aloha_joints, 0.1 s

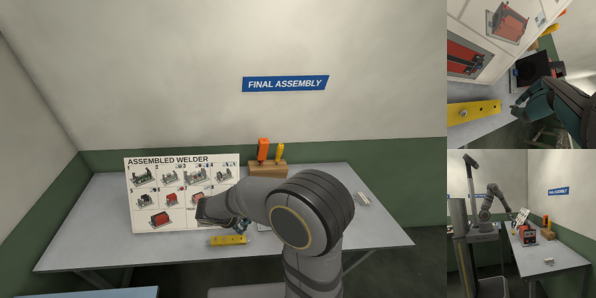R joints -10 15 26 131 -51 65 114, 336 64 83, -26 -22 -94, 65 -76 -1, 1, tips 13 29 104, 13 48 106, 5 37 61. Torso joints 582. Base. Camera 24 154 715, 77 -5 -64, -7 -100 0
[-0.180, 0.270, 0.456, 2.282, -0.892, 1.128, 1.992, 0.02, 0.013, 0.029, 0.104, 0.013, 0.048, 0.106, 0.005, 0.037, 0.061, 0.582, 0.000, 0.000, 0.000]

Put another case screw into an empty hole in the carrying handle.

[-0.070, 0.143, 0.387, 2.284, -0.802, 1.170, 1.869, 0.00, 0.013, 0.030, 0.104, 0.013, 0.047, 0.105, 0.005, 0.037, 0.061, 0.582, 0.000, 0.000, 0.000]
